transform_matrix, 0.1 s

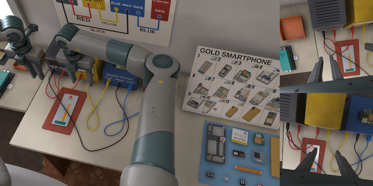R 594 116 124, 1 0 -100, 0 -100 0, 64. L 570 302 135, 0 0 -100, 0 -100 0, 23. Base. Camera 62 -233 985, 52 10 -85, 23 -97 2
right matrix: 1.000 0.002 0.008 0.594 0.002 -1.000 0.002 0.116 0.008 -0.002 -1.000 0.124; gripper: 0.064
left matrix: 1.000 0.003 0.003 0.570 0.003 -1.000 0.001 0.302 0.003 -0.001 -1.000 0.135; gripper: 0.023
base: 0.000 0.000 0.000

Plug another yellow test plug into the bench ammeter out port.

right matrix: 1.000 0.002 -0.001 0.563 0.002 -1.000 0.000 0.115 -0.001 0.000 -1.000 0.153
left matrix: 1.000 0.003 0.003 0.570 0.003 -1.000 0.002 0.302 0.003 -0.002 -1.000 0.135
